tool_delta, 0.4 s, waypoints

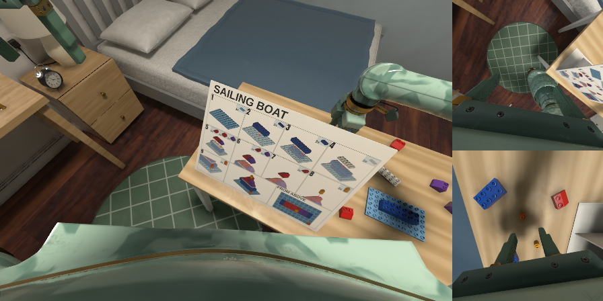R 361 495 331, 0 100 -1, -25 -1 -97, 45. L -312 184 282, 0 100 0, 100 0 -5, 110. Base. Camera 564, 0 89 46, 100 0 0

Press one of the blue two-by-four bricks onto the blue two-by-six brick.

R427428515501500494500 L500500500500500500500 B500500500
